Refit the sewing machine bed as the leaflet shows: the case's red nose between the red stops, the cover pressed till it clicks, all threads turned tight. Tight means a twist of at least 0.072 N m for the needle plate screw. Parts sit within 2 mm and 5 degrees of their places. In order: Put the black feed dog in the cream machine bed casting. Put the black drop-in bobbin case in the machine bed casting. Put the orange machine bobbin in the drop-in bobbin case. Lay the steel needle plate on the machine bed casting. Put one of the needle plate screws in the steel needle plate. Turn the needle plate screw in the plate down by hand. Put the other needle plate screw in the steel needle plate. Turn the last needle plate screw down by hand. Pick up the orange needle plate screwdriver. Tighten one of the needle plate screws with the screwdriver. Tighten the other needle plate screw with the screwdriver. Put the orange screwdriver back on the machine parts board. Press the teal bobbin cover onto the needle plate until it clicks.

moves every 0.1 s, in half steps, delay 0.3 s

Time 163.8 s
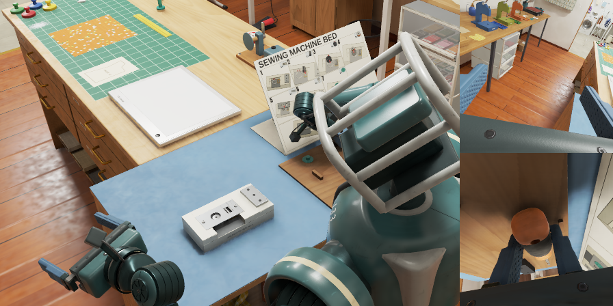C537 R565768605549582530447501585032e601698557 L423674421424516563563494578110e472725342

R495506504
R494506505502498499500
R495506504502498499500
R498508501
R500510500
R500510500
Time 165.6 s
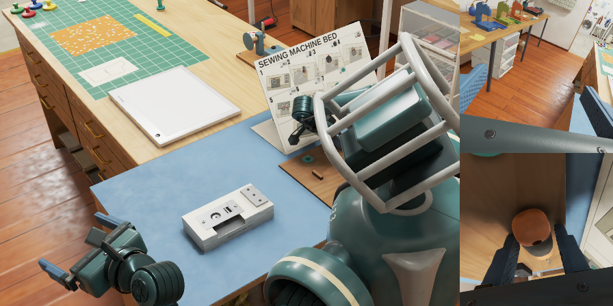C537 R564770606549581532446500584047e600699557 L423674421424516563563494578110e472725342

R500484500
R498468501501502502500
R495456497509508511500
R489454493515518522500
R483462488519528531500
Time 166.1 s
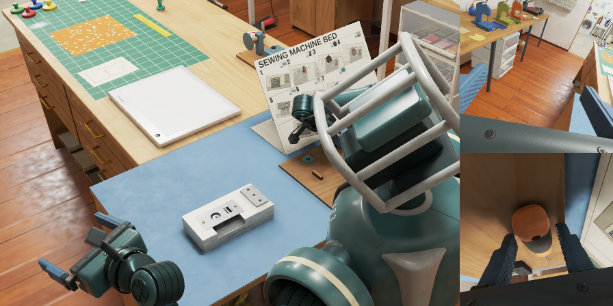C537 R564768606549581532446500584047e600699557 L423674421424516563563494578110e472725342

R476474486523534535483
R475486484523536538500
R475492484521536539500
R475496484520538541500
R476496486518538542500
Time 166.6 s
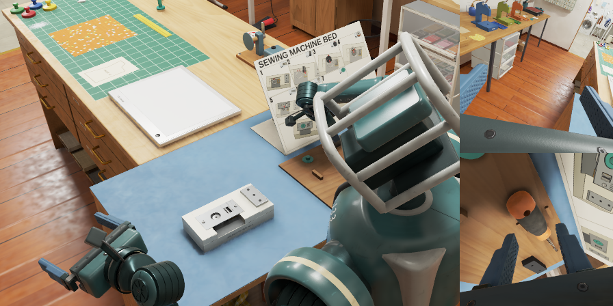C537 R559759604536586536468475591041e607695557 L423674421424516563563494578110e472725342

R476498486517538543500
R476500486514538543500
R477500488511538542500
R477500488509538544500
R477500485508538545500
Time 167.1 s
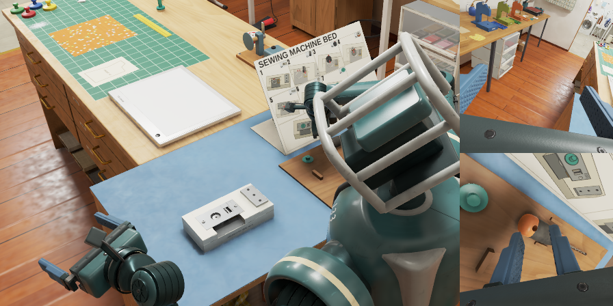C537 R553758600516589542513456589030e615696555 L423674421424516563563494578110e472725342

R477502485508538545500
R476502486505538545500
R475504484503538546500
R472506484501536546500
R473510483498536545500
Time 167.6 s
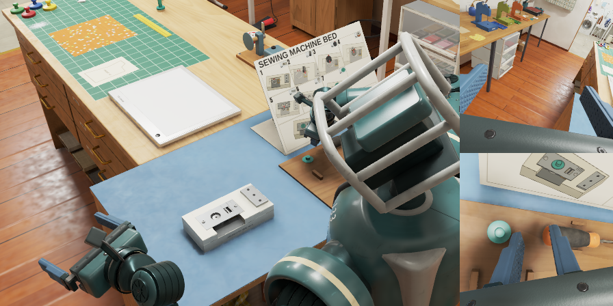C537 R547758596496588547558464573030e621698553 L423674421424516563563494578110e472725342

R476518486498532542500
R481524489498526535500
R491526495498516522500
R499522498499508511500
R500514500
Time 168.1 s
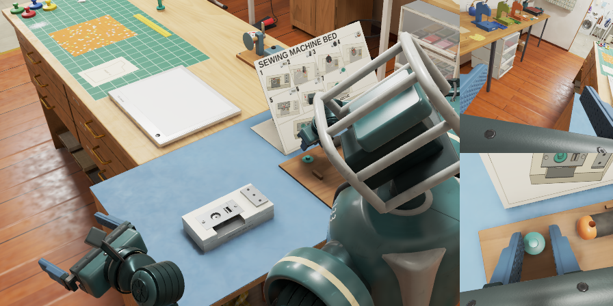C537 R540761592477583551586493550030e626700552 L423674421424516563563494578110e472725342

R500506500
Re497490503
hold
hold
hold
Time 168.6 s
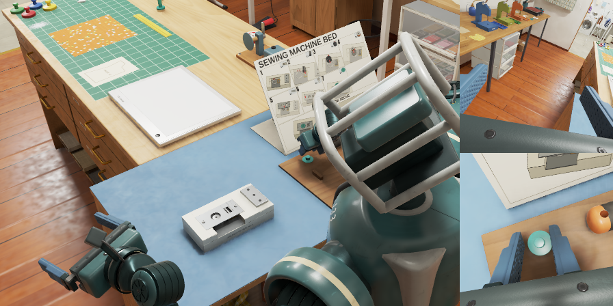C537 R540765591473581552589500545030e626702551 L423674421424516563563494578110e472725342

R500500500500500500492
R500504500
R498508501
R498512501500498500500
R500512500
R500512500
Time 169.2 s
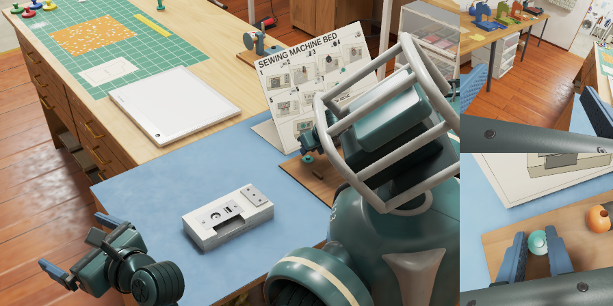C537 R540765591473581552589500545022e626701551 L423674421424516563563494578110e472725342

R499510498
R499510498
R500512500
R500512500
R500512500
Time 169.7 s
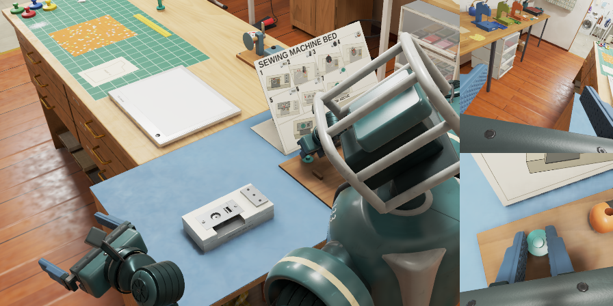C537 R539768591473581552589500546022e626702552 L423674421424516563563494578110e472725342

R500512500
R500500500
hold
hold
hold
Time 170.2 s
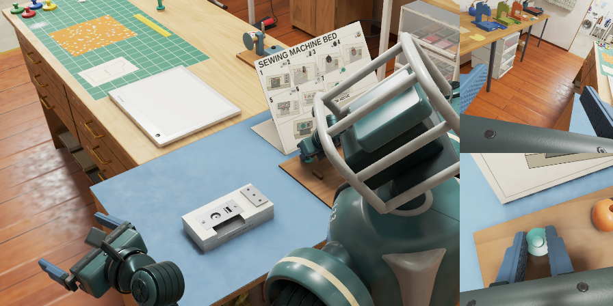C537 R539770591473581552589500546023e625702552 L423674421424516563563494578110e472725342

hold
hold
R500500500500500500477
hold
hold
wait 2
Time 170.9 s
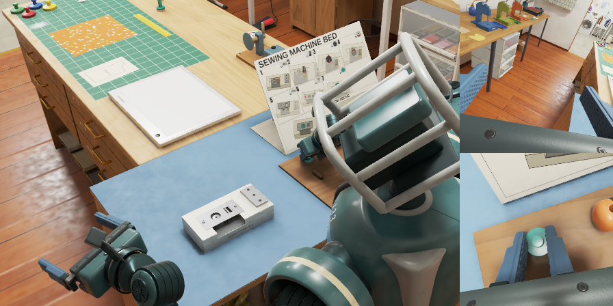C537 R539770591473581552589500546017e625702552 L423674421424516563563494578110e472725342

hold
R500490500
R500476500
R496454498500496500500
R488440489499492498500
R464438465500488497500
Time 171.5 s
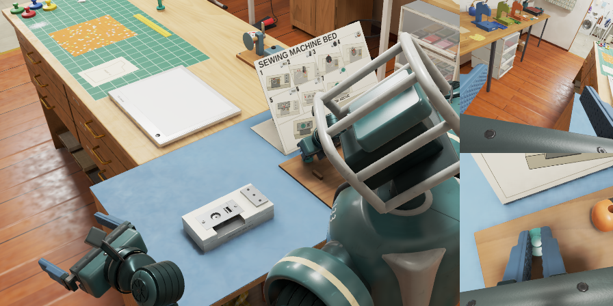C537 R539769591473581552589500546012e625702552 L423674421424516563563494578110e472725342

R438448439500482497500
R419464421499476498500
R412478412497472500500e438496519
R408488407499470498500e428496519
R407494410500470500500
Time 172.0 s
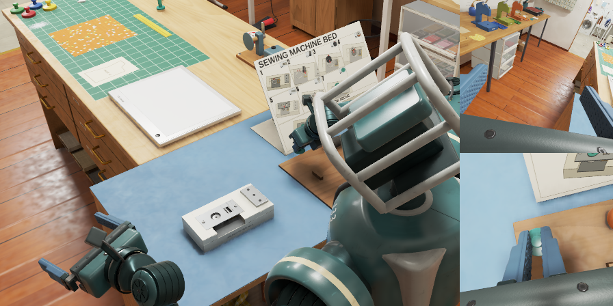C537 R530755582469582548583499555012e623700553 L423674421424516563563494578110e472725342

R407496410500468500500
R408496407500466500500
R408496407500466500500
R406496409501468502500e407502495
R407498410500470503500e407502490
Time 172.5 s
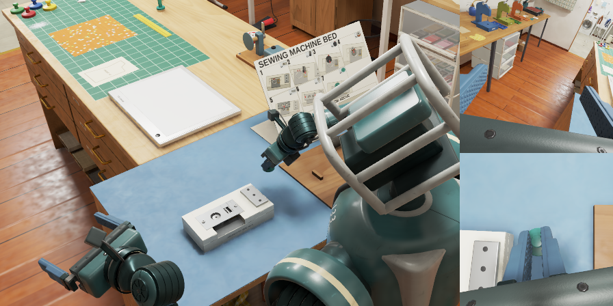C537 R506752559457582538565499576012e605700557 L423674421424516563563494578110e472725342

R412500412500472503500e411504484
R419504419498476501500e415504481
R428508429498482501500
R446518446498488501500
R462526462498490501500
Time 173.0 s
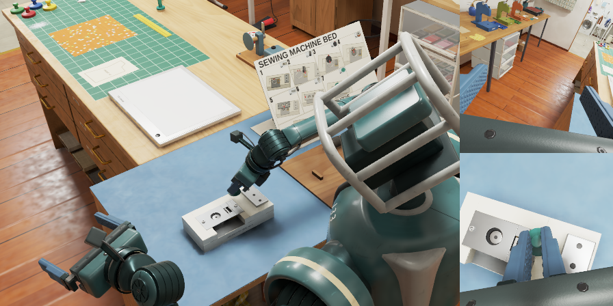C537 R482752535448582525542499591012e581702555 L423674421424516563563494578110e472725342

R479528481
R495524494
R502512499
R501504502
hold
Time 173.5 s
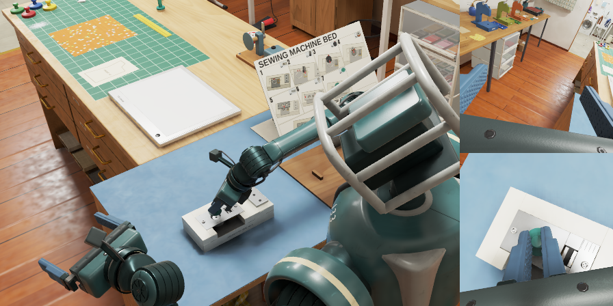C537 R472757524446582519534500594012e567705550 L423674421424516563563494578110e472725342

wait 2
R500504500
R498508501
R498512501
R500510500
R500510500
R500512500
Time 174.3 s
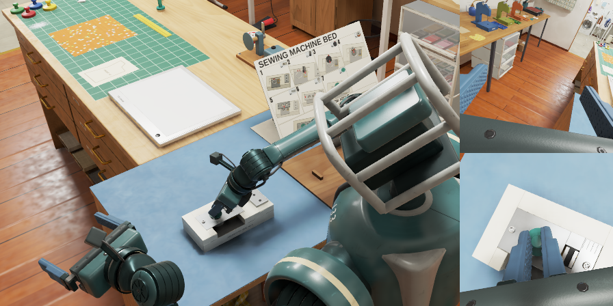C537 R472759524446582519534500594012e567706550 L423674421424516563563494578110e472725342

R500516500
R500520500
R500524500
R501530502
R501532502
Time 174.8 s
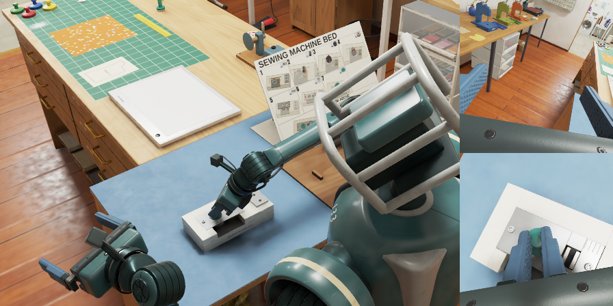C537 R472760524445581519534500594012e567707550 L424673421424516563563494578110e472725342

R498502501500500500500
R498502501500500497500
hold
hold
hold
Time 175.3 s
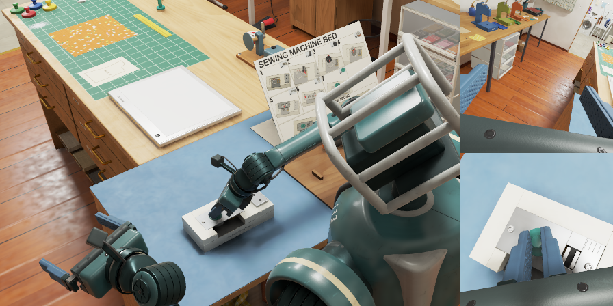C537 R472761524444580520534500594012e568708550 L424674421424516563563494578110e472725342

hold
R498498501499500498500
R498494501
hold
hold
hold
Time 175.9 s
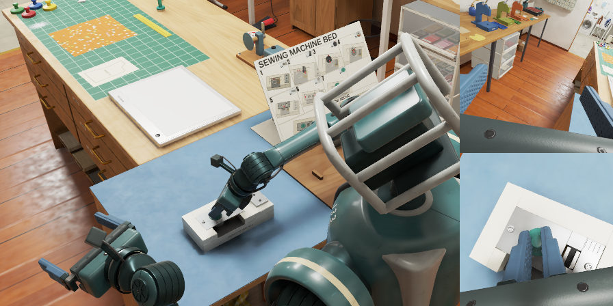C537 R472761524445581520534500594012e567707550 L423674421424516563563494578110e472725342

R500500500500500500500
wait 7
R500500500500500500514
hold
hold
hold
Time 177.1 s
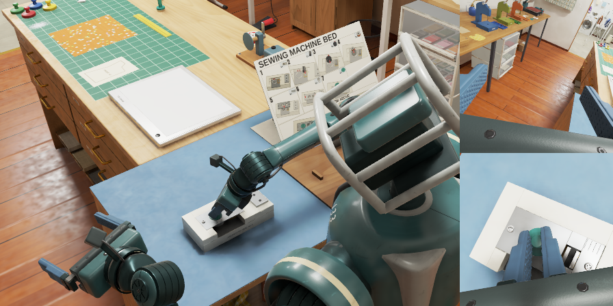C537 R472761524446582519534500594012e567707550 L423674421424516563563494578110e472725342

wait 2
R500484500
R500464500
R509442498
R519430492500500500540
R533424487500500500540
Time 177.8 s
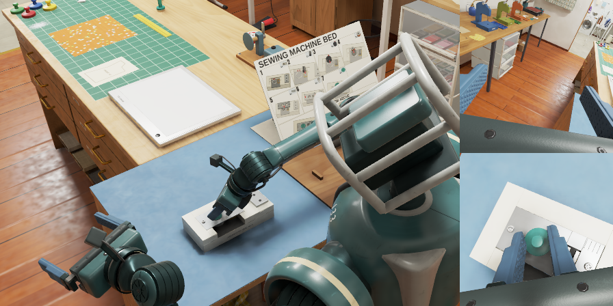C537 R472760524446582519534500594026e567707550 L423674421424516563563494578110e472725342

R543428483500500500538
R544438485
R538450487e523468510
R528466490
R518476493
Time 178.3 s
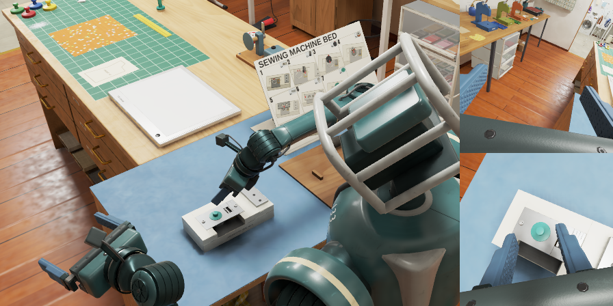C537 R478742522445582519534500594049e571699553 L423674421424516563563494578110e472725342

R509488495
hold
hold
hold
hold
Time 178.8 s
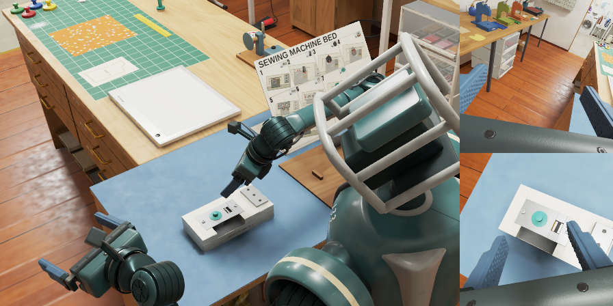C537 R484733520445581519534500594069e575694554 L423674421424516563563494578110e472725342

hold
hold
hold
hold
hold
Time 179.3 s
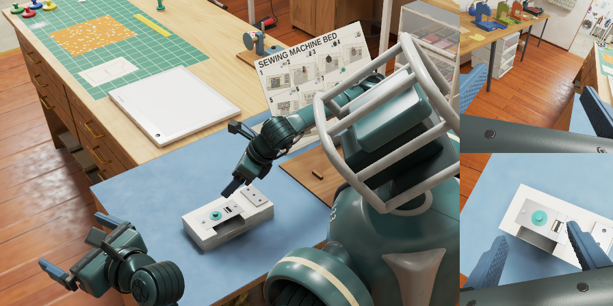C537 R485733520445582519534500594069e575694554 L423674421424516563563494578110e472725342

hold
hold
hold
hold
hold
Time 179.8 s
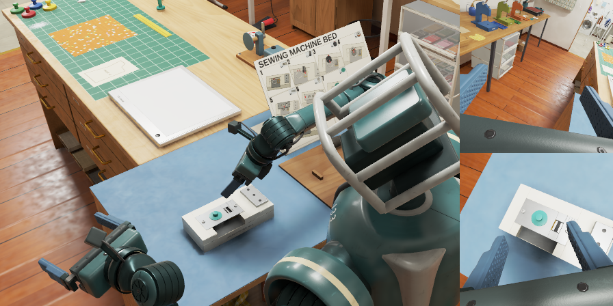C537 R485733520445582519534500594069e575694554 L423674421424516563563494578110e472725342

done
